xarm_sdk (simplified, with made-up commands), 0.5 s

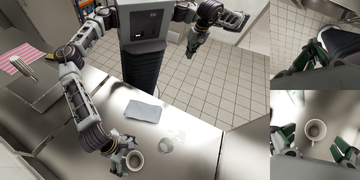R 787 -267 108, 26 38 -89, 82 -57 0, 112. L 370 189 250, 1 0 -100, -18 -98 0, 0. Camera 847 -264 705, -55 15 -82, 24 97 2
right.set_servo_cartesian([786.8, -267.5, 107.9, -179.9, -27.5, 55.5])
right.set_gripper_position(850)
left.set_servo_cartesian([370.3, 188.9, 250.4, 179.9, -0.3, -10.2])
left.set_gripper_position(0)

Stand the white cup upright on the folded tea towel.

right.set_servo_cartesian([800.4, -248.4, 63.5, -180.1, -27.5, 55.3])
right.set_gripper_position(832)
left.set_servo_cartesian([370.6, 189.0, 250.3, 179.8, -0.3, -10.2])
